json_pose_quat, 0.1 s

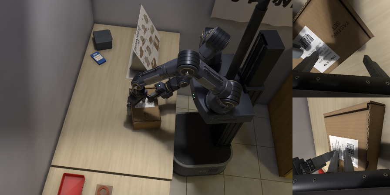R 432 57 107, 74 4 -67, -67 -4 -74, 10. L 516 112 102, 3 2 -100, 72 69 4, 110. Base. Camera 616 1029 1485, -9 -57 -81, -99 8 6
{"right": {"position": [0.432, 0.057, 0.107], "rotation": [0.295, -0.662, 0.629, -0.281], "gripper": 0.010}, "left": {"position": [0.516, 0.112, 0.102], "rotation": [0.012, 0.392, 0.920, 0.014], "gripper": 0.110}, "base": [0.000, 0.000, 0.000]}

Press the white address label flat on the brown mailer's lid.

{"right": {"position": [0.418, 0.034, 0.146], "rotation": [0.266, -0.674, 0.640, -0.254], "gripper": 0.050}, "left": {"position": [0.512, 0.151, 0.135], "rotation": [0.022, 0.367, 0.930, 0.009]}}
